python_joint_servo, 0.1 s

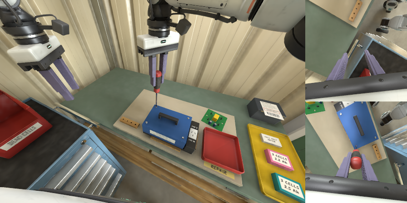R joints 117 -5 -104 54 -59 94 17, 507 42 259, 0 0 -100, -63 77 0, 29. L joints 108 67 -81 106 -76 112 -28, 400 350 257, 1 -1 -100, -94 -34 0, 54. Torso joints 376. Base. Head 8 45. Camera 150 11 498, 70 10 -71, 14 -99 0
right.servo_j([2.042, -0.081, -1.809, 0.935, -1.033, 1.640, 0.292])
right.gripper.move(0.029)
left.servo_j([1.882, 1.176, -1.411, 1.843, -1.321, 1.956, -0.493])
left.gripper.move(0.054)
torso.move(0.376)
base.move(0.000, 0.000, 0.000)
head.move(0.138, 0.787)

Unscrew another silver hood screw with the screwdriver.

right.servo_j([2.022, -0.073, -1.783, 0.945, -1.064, 1.645, -0.213])
right.gripper.move(0.000)
left.servo_j([1.882, 1.174, -1.412, 1.839, -1.321, 1.956, -0.495])
